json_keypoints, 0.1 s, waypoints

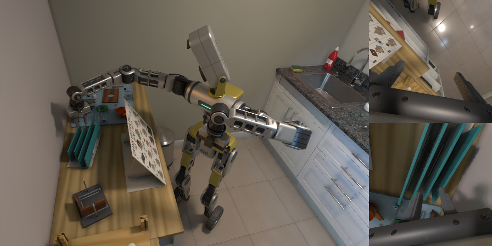R 483 -565 143, 0 -7 -100, 98 -19 2, 36. L 363 174 344, 0 0 -100, 0 100 0, 110. Base. Camera 961 423 1047, -63 -41 -66, -60 79 8
{"right": {"points": [482.7, -556.5, 262.6, 455.5, -559.5, 142.4, 510.8, -570.2, 143.4]}, "left": {"points": [363.1, 173.8, 464.2, 363.2, 238.8, 344.2, 363.3, 108.8, 344.3]}, "base": [0.0, 0.0, 0.000]}

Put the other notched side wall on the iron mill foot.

{"right": {"points": [473.5, -575.3, 260.8, 444.9, -572.3, 140.2, 504.6, -590.0, 141.7]}, "left": {"points": [363.2, 174.5, 464.3, 363.3, 239.4, 344.3, 363.4, 109.4, 344.3]}, "base": [0.0, 0.0, -0.001]}
